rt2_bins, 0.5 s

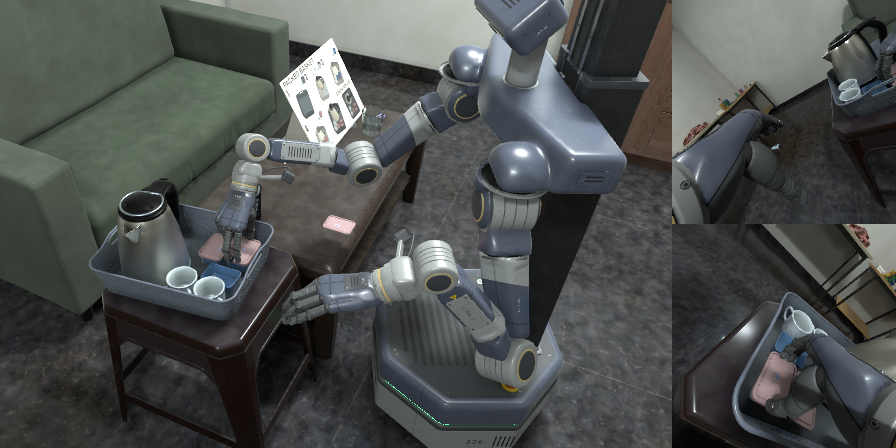R 603 11 562, 0 0 -100, 35 94 0, 68, tips 15 6 125, 23 88 126, 6 90 125, -10 43 56, -22 41 51. L 420 349 700, 41 0 -91, -91 0 -41, 96, tips 15 12 123, 21 -106 124, 4 -106 125, -13 -107 122, -28 -104 102. Base. Camera 425 1017 1477, -3 -77 -64, -100 2 3

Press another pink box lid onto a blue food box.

0 128 128 121 128 128 128 115 128 126 129 128 128 128 128 128 128 128 128 128 128 128 128 128 128 128 128 128 128 0 128 128 128 128 128 128 128 128 128 128 128 128 128 128 128 128 128 128
